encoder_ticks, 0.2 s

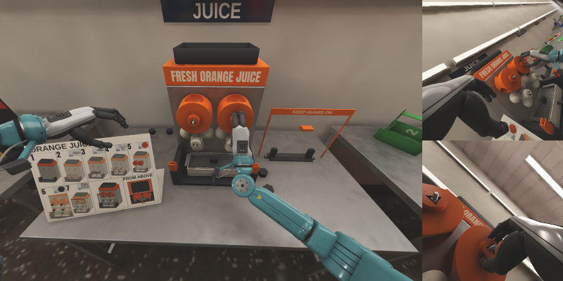R joints 42 16 -56 93 -93 -56 107, 616 -64 316, 100 3 1, -1 -1 100, 37, tips 14 21 124, 24 73 125, 6 73 124. L joints 25 42 21 122 80 -75 -14, 487 303 343, 45 -35 -82, -65 50 -57, 56, tips 15 -11 124, 24 -82 125, 7 -82 125. Torso joints 280. Base. Head 3 39. Camera 165 4 595, 77 4 -63, 5 -100 0
2525,2235,1409,3106,985,1407,3267,37,14,21,124,24,73,125,6,73,124,2334,2530,2292,3442,2964,1199,1883,56,15,-11,124,24,-82,125,7,-82,125,280,0,0,2048,2079,2496

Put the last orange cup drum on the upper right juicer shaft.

2526,2235,1408,3102,979,1405,3274,39,14,20,124,24,75,125,5,74,124,2335,2530,2292,3442,2963,1199,1883,57,15,-10,124,23,-83,125,7,-82,125,280,0,0,2048,2078,2496
